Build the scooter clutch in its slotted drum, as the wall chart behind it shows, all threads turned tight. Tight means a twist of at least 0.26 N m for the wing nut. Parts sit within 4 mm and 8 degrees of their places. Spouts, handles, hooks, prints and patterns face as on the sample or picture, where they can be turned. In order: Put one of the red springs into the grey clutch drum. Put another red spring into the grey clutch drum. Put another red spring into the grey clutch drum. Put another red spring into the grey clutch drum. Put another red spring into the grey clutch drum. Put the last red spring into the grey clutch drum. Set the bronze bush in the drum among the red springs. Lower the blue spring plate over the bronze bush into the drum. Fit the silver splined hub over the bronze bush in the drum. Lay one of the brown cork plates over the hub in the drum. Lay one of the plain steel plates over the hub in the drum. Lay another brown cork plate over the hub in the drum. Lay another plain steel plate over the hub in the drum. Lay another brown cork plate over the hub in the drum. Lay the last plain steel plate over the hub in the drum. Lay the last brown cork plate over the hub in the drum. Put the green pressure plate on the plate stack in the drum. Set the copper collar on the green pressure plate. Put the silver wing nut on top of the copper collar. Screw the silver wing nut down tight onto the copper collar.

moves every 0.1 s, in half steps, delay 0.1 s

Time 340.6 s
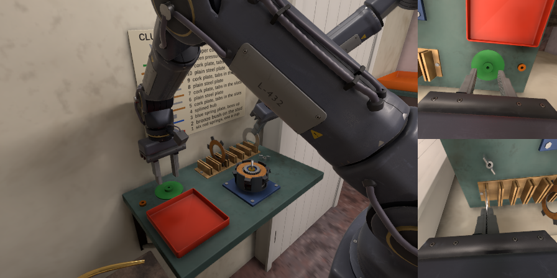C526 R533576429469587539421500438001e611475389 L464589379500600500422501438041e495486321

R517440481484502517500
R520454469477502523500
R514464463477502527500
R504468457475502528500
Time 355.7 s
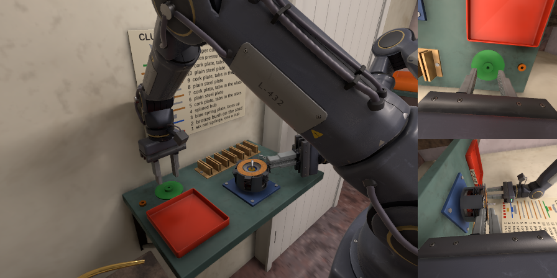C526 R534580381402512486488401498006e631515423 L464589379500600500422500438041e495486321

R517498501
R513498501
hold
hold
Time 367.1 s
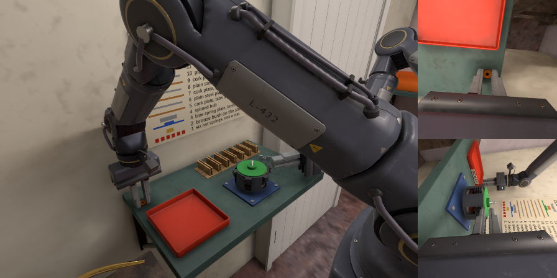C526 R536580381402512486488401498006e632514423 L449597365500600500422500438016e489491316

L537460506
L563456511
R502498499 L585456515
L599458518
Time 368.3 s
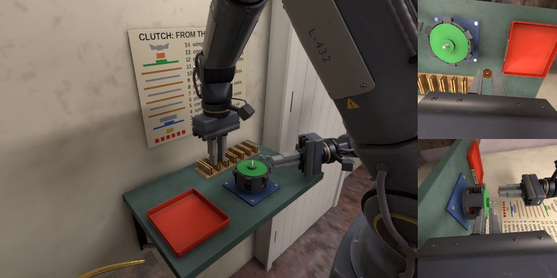C526 R536580381402512486488401498006e632514423 L504572376500600500422500438016e514468312

L597474518
L581490514
L555516509
L528534504
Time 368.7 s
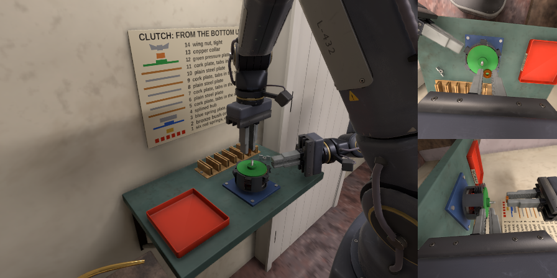C526 R536580381402512486488401498006e632514423 L521569379499600500422500438016e518466314

L511532501
L504518499
hold
L499502498
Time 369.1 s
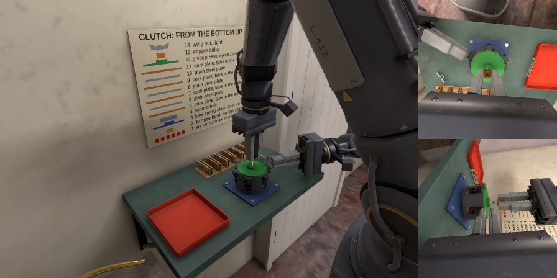C526 R536580381402512486488401498006e632514423 L522574379500600500422500438016e517467317

hold
hold
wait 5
L499510498
L499518498
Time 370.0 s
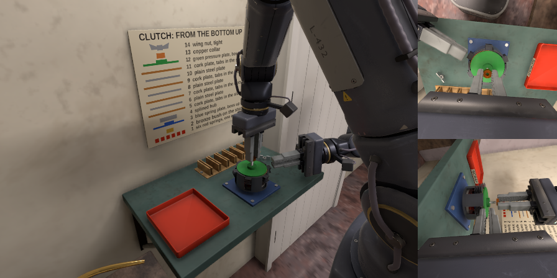C526 R536580381402512486488401498006e632514423 L522575379500600500422500438016e517468318

L499514498
hold
hold
R506490498505496495524 L501506498
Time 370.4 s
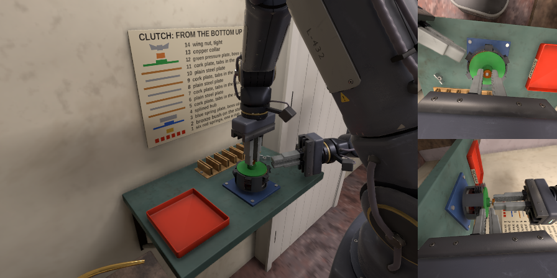C526 R536580381402512486488401498006e632514423 L522577379500600500422500438016e516468319

R510480499511492487500 L501514498500500500510
R512468499515486481500
R510464499519482478500
R509466502518482476500
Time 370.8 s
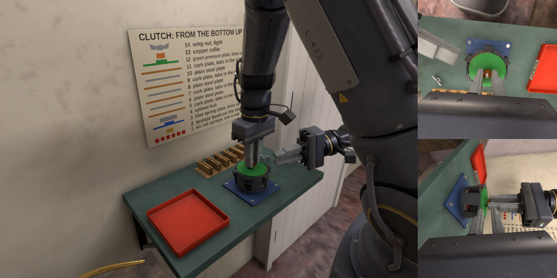C526 R538576381404521481480402491022e635503419 L522579379500600500422500438016e516469320

R508466506520482476500
R508470512520482476500
R507476517520482476500
R503480526522482475500
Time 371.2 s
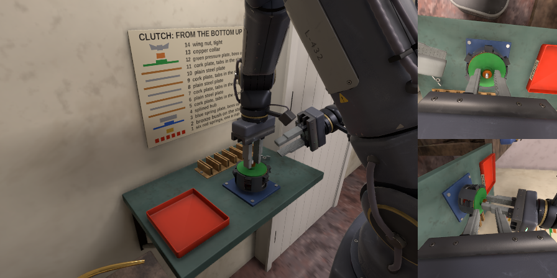C526 R539569383413541473466410474030e641487410 L522579379500600500422500438026e516469320

R500484529520482476500
R500486529520482474500 L499486496
R502488530520482474500 L500474492
R503488532520482474500 L496462470
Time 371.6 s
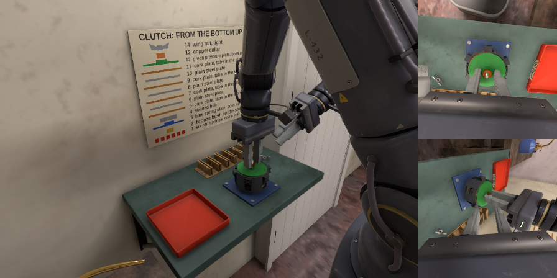C526 R540566389426560470455422455030e637474397 L522578379500600500422500438026e516469319

R503494532520482474500 L491456446
R502498530520482476500 L486454423
R502502529520482476500 L483456411
R501504531522482475500 L482462401
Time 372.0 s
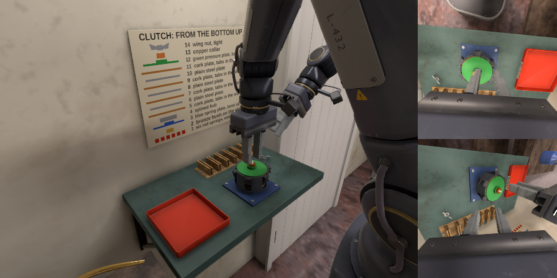C526 R540564396443577471449439439030e628468387 L520570369500600500422500438026e519464306

R501508531520482476500 L482472401
R502512530520484476500 L482486399
R502516530520484476500 L481498397
R500518529520482476500 L481510397
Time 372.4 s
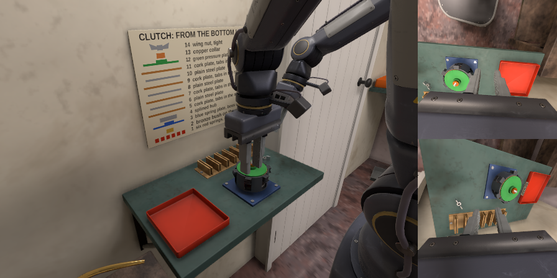C526 R540566404464591479449462423030e615469382 L515564345500600501422500438026e529460280

R500522529521480473500 L482516401
R502526529522482475500 L485518417
R502530529520482476500 L488514435
R502544529520482476500 L494508458
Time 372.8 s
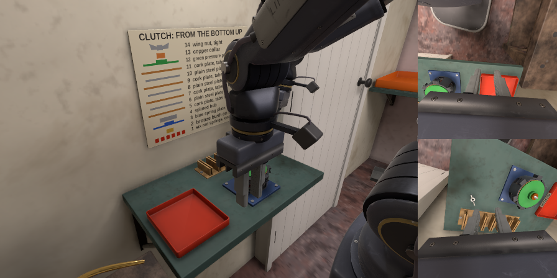C526 R540571411484598489455483412030e604474380 L511567326500600501422501438026e538460269

R501554525519484478500 L498504480
R501558518513490486500
R503554510506494492500 L501498498
R503538503
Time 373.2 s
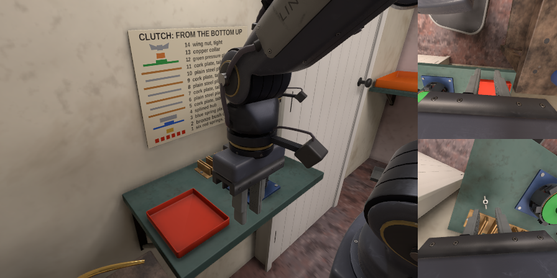C526 R540581415498600499463498407030e595479380 L510568322500600500422500438026e539460268

R502520499 L502498499
R502506499
hold
hold
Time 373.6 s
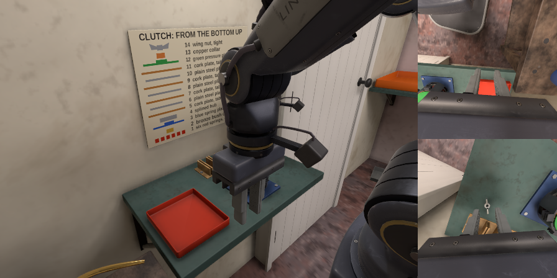C526 R540587416500600500464500407030e592482381 L510568321500600500422500438026e539460268

R502514499
R502530499502500499500
R504538499
R504534499
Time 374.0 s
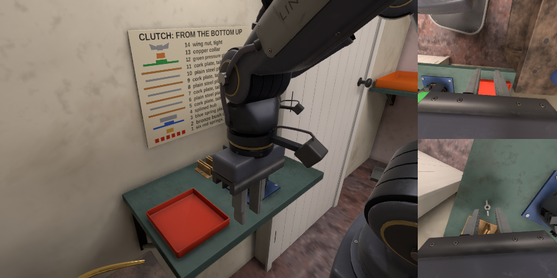C526 R540591416500600500464500407030e590484381 L510568322500600500422500438026e539460268

R502528499
R502522499
R502510499
hold
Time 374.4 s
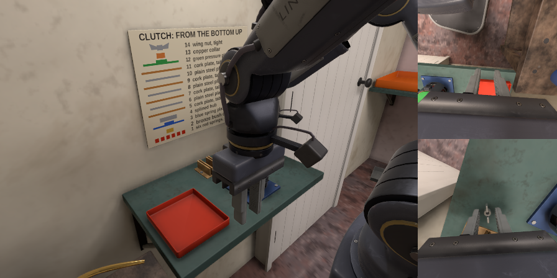C526 R540597416500600500464501407030e589487382 L510568322500600500422500438026e539460268

hold
R502498499500500500470
hold
hold
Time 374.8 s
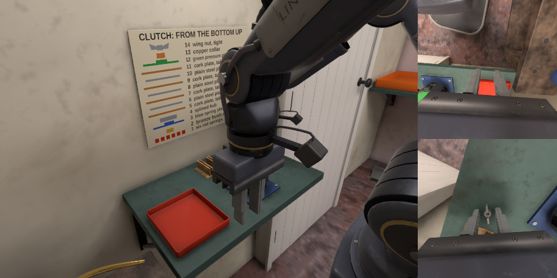C526 R540597416500600500464501407027e589487382 L510568322500600500422500438026e539460268

hold
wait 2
R501496498
R501486498
R500472494
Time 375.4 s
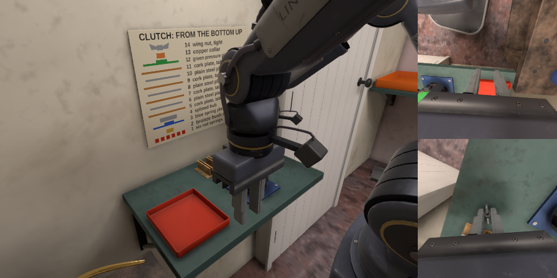C526 R540597416500600500464500407012e589486382 L510568322500600500422500438026e539460268

R492456477
R482448457
R474444439e501472452
R469440428e501472446
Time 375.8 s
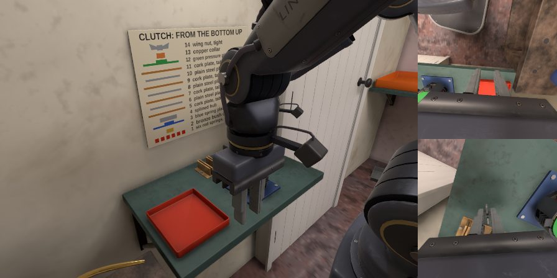C526 R537588410500600501464501407012e590481375 L510568322500600500422500438026e539460268

R465438422e502474448
R466440424e503478451
R466442424
R467446426
